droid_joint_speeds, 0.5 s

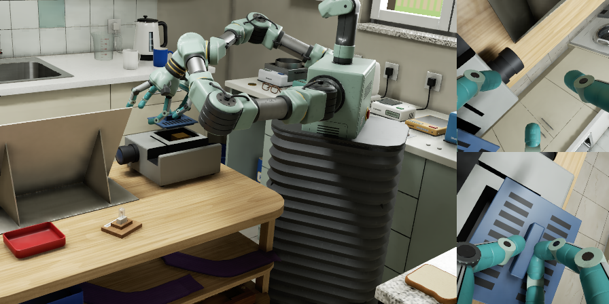R joints 113 -3 -107 86 110 -51 137, 521 212 165, 30 49 -82, 85 -53 0, 7, tips 0 -17 145, 6 6 144, -5 7 142. L joints 91 64 -65 116 -157 124 60, 531 398 223, 56 21 -80, 36 81 46, 71, tips 0 44 147, 38 -22 147, -38 -22 147. Torso joints 321. Base. Camera -274 1824 703, 32 -88 -35, -93 -36 6

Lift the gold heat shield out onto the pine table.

[-0.17, 0.13, 0.09, -0.47, 0.22, -0.18, -0.48, 0.85, 0.000, 0.004, -0.002, -0.008, -0.004, -0.010, 0.008, -0.004, -0.008, 0.24, -0.33, -0.30, -0.16, 0.38, 0.22, 0.19, 0.49, 0.000, 0.000, 0.000, 0.000, 0.000, 0.000, 0.000, 0.000, 0.000, -0.002, 0.000, 0.000, 0.000]
